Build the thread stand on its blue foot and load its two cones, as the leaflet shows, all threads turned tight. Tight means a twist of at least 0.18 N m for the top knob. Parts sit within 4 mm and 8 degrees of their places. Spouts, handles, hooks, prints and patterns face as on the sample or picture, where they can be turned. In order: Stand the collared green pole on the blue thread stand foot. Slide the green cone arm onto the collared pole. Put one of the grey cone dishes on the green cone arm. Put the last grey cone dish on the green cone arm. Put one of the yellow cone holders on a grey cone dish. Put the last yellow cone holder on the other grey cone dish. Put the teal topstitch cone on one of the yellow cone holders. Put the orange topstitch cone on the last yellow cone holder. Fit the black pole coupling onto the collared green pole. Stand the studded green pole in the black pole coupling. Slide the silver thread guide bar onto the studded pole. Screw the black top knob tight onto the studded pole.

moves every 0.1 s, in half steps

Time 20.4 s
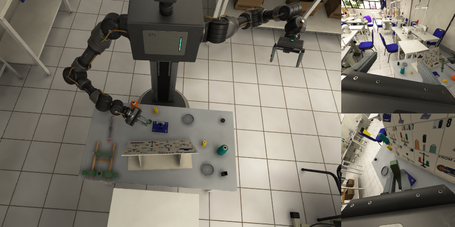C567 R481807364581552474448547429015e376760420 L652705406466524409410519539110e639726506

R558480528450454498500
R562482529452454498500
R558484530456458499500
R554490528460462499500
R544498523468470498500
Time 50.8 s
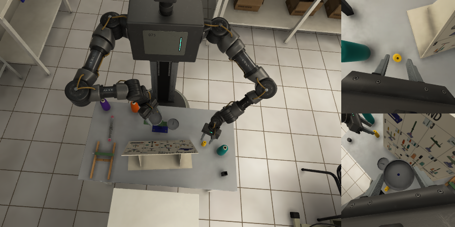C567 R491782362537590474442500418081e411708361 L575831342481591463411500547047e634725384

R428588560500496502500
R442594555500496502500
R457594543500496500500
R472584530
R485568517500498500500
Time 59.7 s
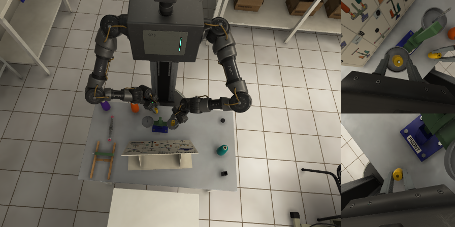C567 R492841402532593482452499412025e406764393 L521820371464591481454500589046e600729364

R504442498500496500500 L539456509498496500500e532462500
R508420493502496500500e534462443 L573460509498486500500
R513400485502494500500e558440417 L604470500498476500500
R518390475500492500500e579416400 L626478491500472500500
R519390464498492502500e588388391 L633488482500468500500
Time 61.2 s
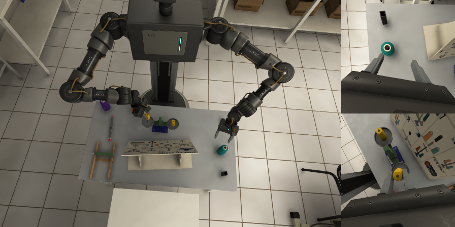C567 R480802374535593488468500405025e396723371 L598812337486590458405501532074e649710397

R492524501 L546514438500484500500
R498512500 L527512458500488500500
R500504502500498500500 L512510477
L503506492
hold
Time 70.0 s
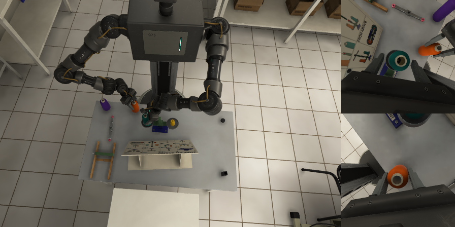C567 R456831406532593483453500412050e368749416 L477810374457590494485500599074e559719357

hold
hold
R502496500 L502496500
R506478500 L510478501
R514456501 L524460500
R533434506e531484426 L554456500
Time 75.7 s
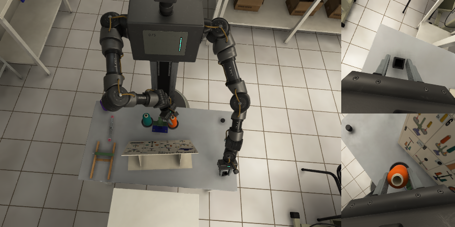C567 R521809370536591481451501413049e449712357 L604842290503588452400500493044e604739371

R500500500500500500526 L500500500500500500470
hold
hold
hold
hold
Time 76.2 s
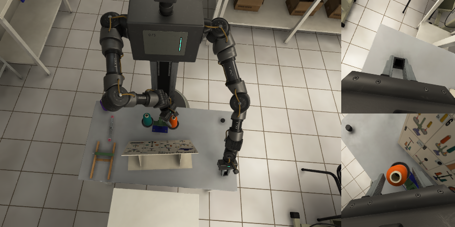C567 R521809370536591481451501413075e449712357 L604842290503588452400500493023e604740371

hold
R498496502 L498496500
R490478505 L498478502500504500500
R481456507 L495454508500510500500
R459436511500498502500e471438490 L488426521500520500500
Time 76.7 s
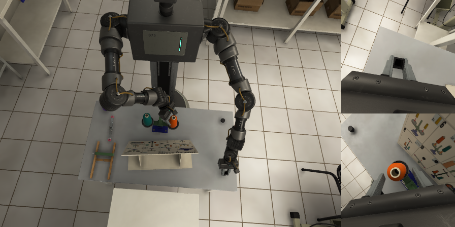C567 R519805371536591481451501413075e448708357 L603838290502588452400500496023e609735371

R435432515500494502500e451428492 L477410536500526500500e587410514
R406442509500492504500 L464402553500532500500e586404520
R382460501502490504500 L451402568500536500500
R369480492502490504500 L440410577502538500500
R364492484502488504500 L432416581502540500500
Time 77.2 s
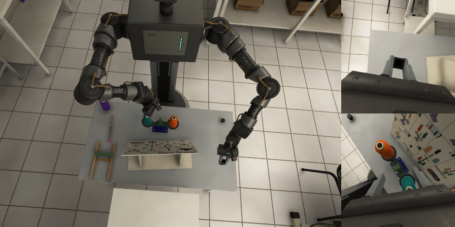C567 R492793372534593484457501410075e424695357 L592813306488587453404501526023e629714376

R368502478500488504500 L426424584502540500500
R372508472500488504500e344512560 L424432586502542500500
R373514465500488506500e357518569 L418438586502544502500
R375518459502488506460e379508569 L414444587502544500500
R376524453502488506500e399508568 L408448585502544500500
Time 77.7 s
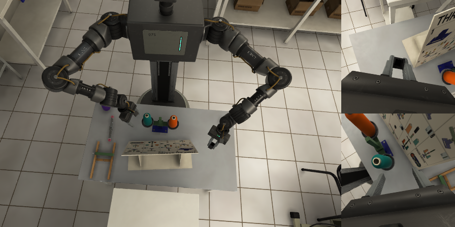C567 R460795363532594489467500405068e387697372 L572796327473588461419501559023e637702381

R380530449500486506500e415518567 L406454585502544500500e498484494
R384532447500486506500 L404456579502544500500e478472478
R385536440500488506500 L400460580502546500500e463466465
R391540436500488506500 L396466578502546500500
R394544430500488506500e489526513 L391468576502544500500
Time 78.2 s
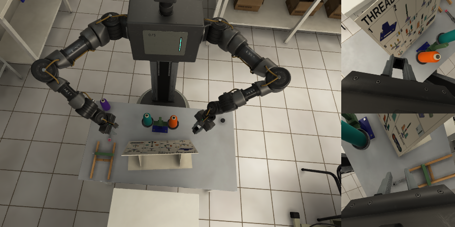C567 R431804349529595493478500402035e373700384 L548786347461588474447501585023e631695376

R400552429500488506500 L389474573502542500500
R406558427500488504500 L389480569502542500500
R412564424500488504500 L385486565502542500500
R420572424500490506500 L384492563500540500500e390496444
R437578433500490506500 L382502557500538500500e380502449
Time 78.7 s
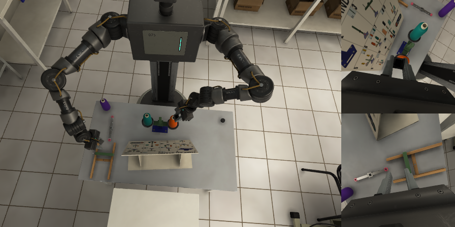C567 R409820330526597497488501401035e378710380 L519782364455589490480501598023e609693362

R454580443498492504500 L384514553500536500500e378514457
R473570462498494504500 L395530542502532500500e389530468
R488556479498496504500 L412542533500528502500
R497536492 L443548520500522502500
R502518498 L469544510500516502500
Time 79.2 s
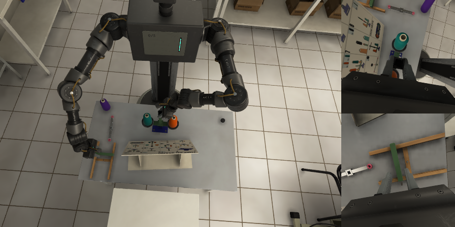C567 R404834323524597498492500400035e391724374 L497791372454589502505500600023e584701355

L490532505500508500500
L498518502500504500500
R500500500500500500500
hold
hold
hold
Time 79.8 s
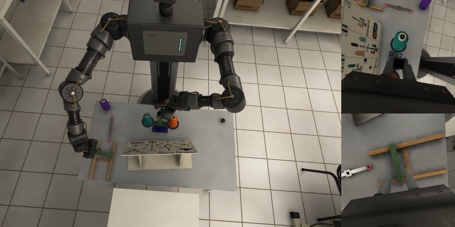C567 R404835323524597498492500400035e392725374 L496795373454589504508500600023e582705355

hold
R502514502 L506504500500500502500
R504528502 L510508499500500504500
R506540502 L510512499502500506500
R508540499 L508512499
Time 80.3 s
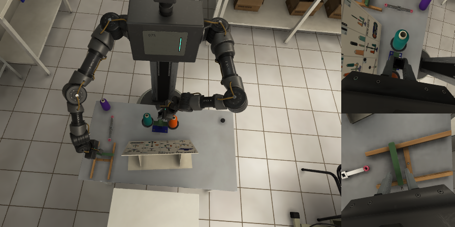C567 R405841323524597498492500400035e395729373 L498797373452587504508499600023e585707355

R504536500 L504514500
R504528500 L500514500
R500516500 L498516502
R500508502 L500518502
R500502500 L502526502
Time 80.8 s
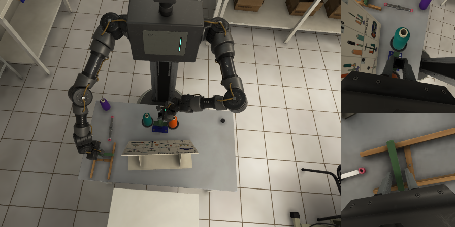C567 R405846324524597498492500400035e400735374 L498800373451587504508499600023e586710356

L502534500e494520502
L502536500
L502534500
L502532500
L502528500
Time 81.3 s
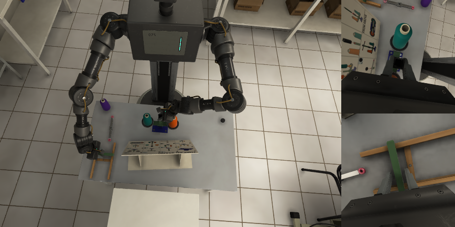C567 R405846324524597498492500400035e401736374 L498805373451587504508499600023e586714356

R500500498 L502526500
L502526500
hold
L502528500
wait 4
R500502496
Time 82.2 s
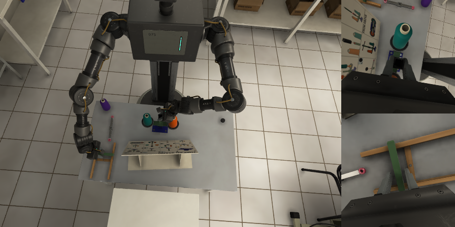C567 R405846324524597498492500400035e401736374 L498805373450587504508500600023e586714356

R500504494
hold
hold
hold
L502518502500500498500
L502508502
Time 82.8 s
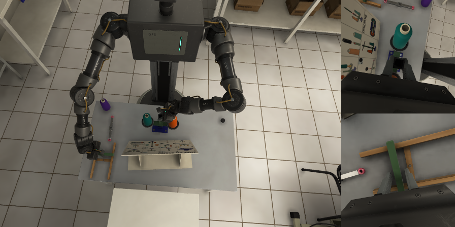C567 R405846323524597498492500400035e401736374 L498805373450587504508500600023e586714356

L502504502
R500500498500500500466 L500500500500500498521
L500498502
hold
hold
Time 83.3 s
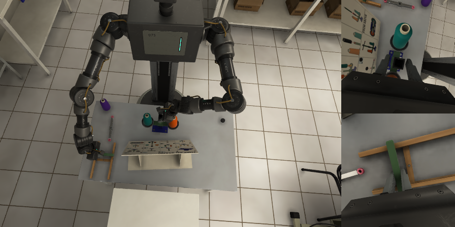C567 R405846323524597498492500400016e401736374 L498804373451587504508500600044e586714356

R500496502502500500500 L502498500
R500476504508508499500 L512480497
R503452508516516499500 L526460496502496502500
R509426517528528498500 L549440490502482500500
R516410529536536497500 L573432482502466498500e569438511
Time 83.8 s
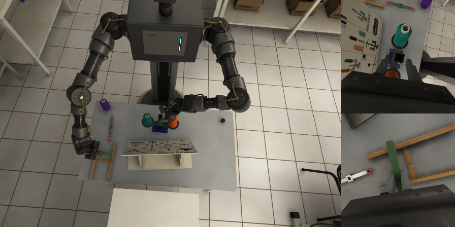C567 R405840324525597503485507401015e400730371 L501799372451587503506499600044e592708357

R525402540542542497500 L598442473500452498500e590440521
R534402548546544497500 L618466469500442498500
R542408555550546496500 L628500466502436496500
R546414557550548496500 L626530465502436496500
R551422558550548496500 L610556470502442496500
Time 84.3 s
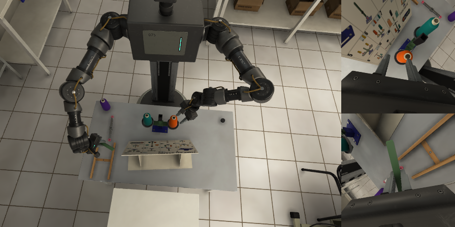C567 R414815336534589530449544426015e397716369 L531792364457588480456499590044e616702366

R555428558550548496500 L591566477500450496500e559548540
R560432558548546496500 L565562483500464496500e540542529
R562436557548548494500e467486515 L545550489500476498500e524536520
R564440553548548494500e459486521 L524530494500486498500
R566444553550548494500e456494527 L512516497500492500500
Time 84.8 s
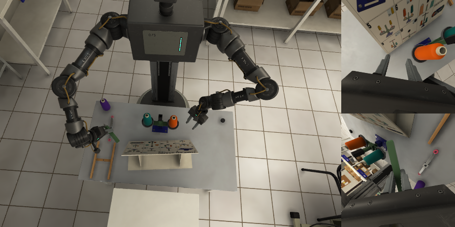C567 R429799350553572545430567476015e390712372 L547805360467589469431500573044e626711373

R572446551550548496500e451510536
R574450547548546496500
R576452544548546494500
R577454540548548494500
R579458538548550496500
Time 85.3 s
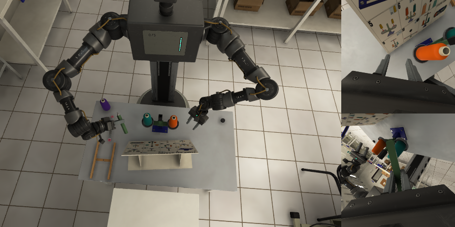C567 R447786361573551545433567533015e377719383 L547806360467589469430500572044e626712373

R583460536546548497500
R587460532546548497500
R590462529548548494500
R592466525548550494500
R596470523548550494500
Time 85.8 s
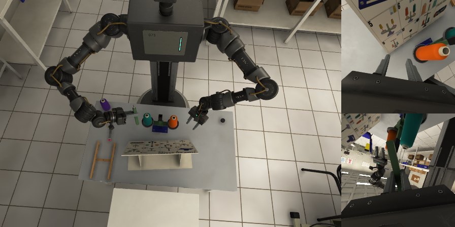C567 R469777369590534529458545579015e370735400 L547806360467589469430500572044e626712373

R600474519548550496500
R605478514548548496500
R605484508544546495500
R599492505540542495500
R578504500532532496500
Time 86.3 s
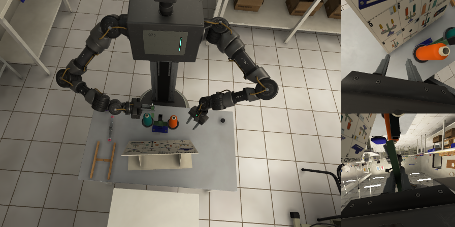C567 R494772372597525503494511599015e376751407 L547806360467589469430500572044e626712373

R556510498522524498500
R532512498514516499500
R516510499
R504506500
hold
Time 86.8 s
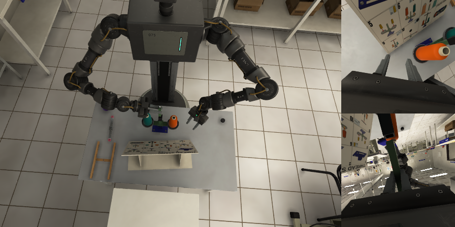C567 R502775372597524494506499600015e381758408 L547806360467589469430500572044e626712373

R500502500
hold
hold
R500498500502502500500
hold
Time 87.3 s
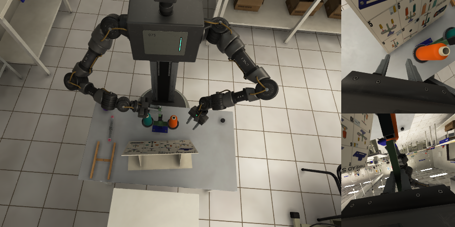C567 R502775372597524494507499600015e381758409 L547806360467589469430500572044e626712373

R500500500500500500500
hold
hold
R502504502
R506508502498502502500
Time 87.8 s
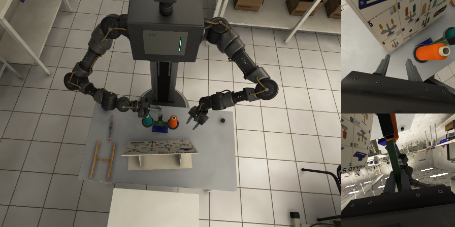C567 R502775372597524494507499600015e381758409 L547806360467589469430500572044e626712373

R506510502
R504510502498502502500
R502512502
R500514502
R500516500
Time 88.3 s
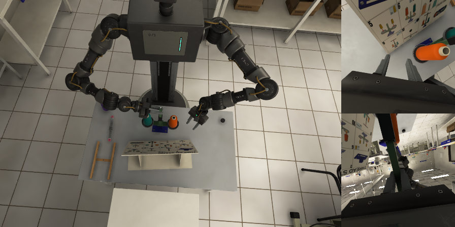C567 R503778372596525492508500600015e382760409 L547806360467589469430500572044e626712373

R500518500
R500528502
R498536500
R498538500
R498534500
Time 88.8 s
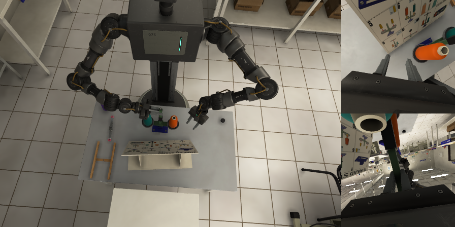C567 R503782372597524492508501600015e383761411 L547806360467589469430500572044e626712373

R498530500
R498528500
R498526500
R498528500
hold
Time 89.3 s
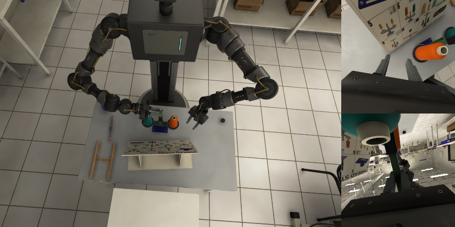C567 R503784372597523492508501600015e384762412 L547805360467589468430500572044e626712373

hold
R500532500
R498536500
R498538500
R498542500
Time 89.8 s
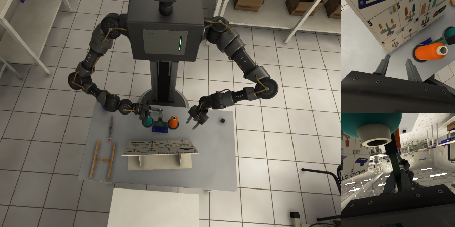C567 R503784372597521492508501600015e384763412 L547805360467589468430500572044e626712373

hold
hold
hold
R494526500
R494512502503500508500
